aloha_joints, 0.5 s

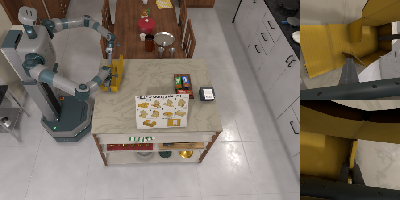R joints 84 31 -104 101 -99 74 -101, 587 -136 17, 0 0 -100, -13 -99 0, 9. L joints 59 48 -71 99 102 -65 32, 575 152 50, -8 -62 -78, -10 -77 63, 0. Torso joints 745. Base. Camera 859 -1394 1637, 5 57 -82, 100 -4 3
[1.036, 0.839, -1.232, 1.719, 1.776, -1.140, 0.563, 0.00, 1.474, 0.543, -1.823, 1.765, -1.719, 1.288, -1.755, 0.07, 0.745, 0.000, 0.000, 0.000]

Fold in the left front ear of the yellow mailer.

[1.087, 0.686, -1.310, 1.769, 1.567, -1.137, 0.824, 0.00, 1.474, 0.543, -1.824, 1.765, -1.717, 1.288, -1.771, 0.03, 0.745, 0.000, 0.000, 0.000]
